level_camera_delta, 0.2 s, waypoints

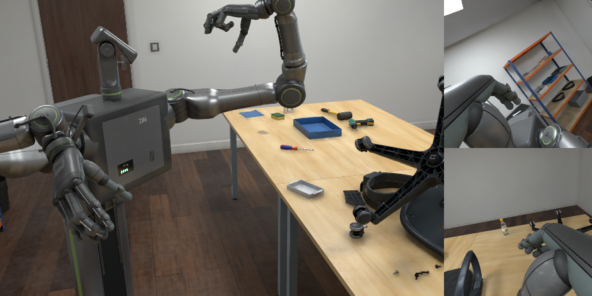R -228 419 842, 71 70 -6, -10 1 -100, 114, tips 18 -13 147, 25 124 148, 5 125 149, -15 125 145, -33 123 122. L -5 177 1633, -53 84 16, 79 55 -27, 96, tips 18 2 148, 28 -112 149, 8 -113 149, -12 -48 79, -25 -46 71. Camera 963, -1 33 94, 100 4 0

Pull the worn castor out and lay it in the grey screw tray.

R500500501500500500500 L613552457500417559501t500500500i500500500m500500500r500500500l500500500
